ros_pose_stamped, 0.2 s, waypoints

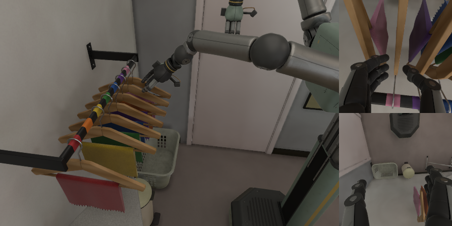R 475 -206 1390, 0 0 -100, 0 100 0, 126, tips 0 -75 145, 23 74 147, 0 74 147, -23 74 147. L 832 40 1233, 70 -5 -71, 3 100 -4, 29, tips 0 25 145, 23 -23 147, 0 -22 147, -23 -23 147. Base. Camera 591 865 1729, 13 -79 -60, -99 -16 0
right_pose: {position: {x: 0.4752, y: -0.2059, z: 1.3902}, orientation: {x: 0.000, y: -1.000, z: 0.000, w: 0.001}}
right_gripper: {position: 0.1261}
right_thumb: {thumb_x: 0.0000, thumb_y: -0.0753, thumb_z: 0.1451}
right_index: {index_x: 0.0230, index_y: 0.0737, index_z: 0.1467}
right_middle: {middle_x: 0.0000, middle_y: 0.0737, middle_z: 0.1467}
right_ring: {ring_x: -0.0230, ring_y: 0.0737, ring_z: 0.1467}
left_pose: {position: {x: 0.8320, y: 0.0401, z: 1.2331}, orientation: {x: 0.006, y: 0.924, z: -0.024, w: 0.381}}
left_gripper: {position: 0.0292}
left_thumb: {thumb_x: 0.0000, thumb_y: 0.0248, thumb_z: 0.1448}
left_index: {index_x: 0.0230, index_y: -0.0226, index_z: 0.1467}
left_middle: {middle_x: 0.0000, middle_y: -0.0221, middle_z: 0.1471}
left_ring: {ring_x: -0.0230, ring_y: -0.0226, ring_z: 0.1470}
base: {forward: 0.0000, left: 0.0000, turn_left: 0.000}

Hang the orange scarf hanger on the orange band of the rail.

right_pose: {position: {x: 0.4757, y: -0.2060, z: 1.3900}, orientation: {x: 0.000, y: -1.000, z: 0.000, w: 0.001}}
left_pose: {position: {x: 0.8441, y: 0.0402, z: 1.2137}, orientation: {x: 0.006, y: 0.924, z: -0.024, w: 0.381}}
left_gripper: {position: 0.0193}
left_thumb: {thumb_x: 0.0000, thumb_y: 0.0201, thumb_z: 0.1448}
left_index: {index_x: 0.0230, index_y: -0.0182, index_z: 0.1468}
left_middle: {middle_x: 0.0000, middle_y: -0.0161, middle_z: 0.1471}
left_ring: {ring_x: -0.0230, ring_y: -0.0166, ring_z: 0.1470}
base: {forward: -0.0001, left: 0.0001, turn_left: 0.000}
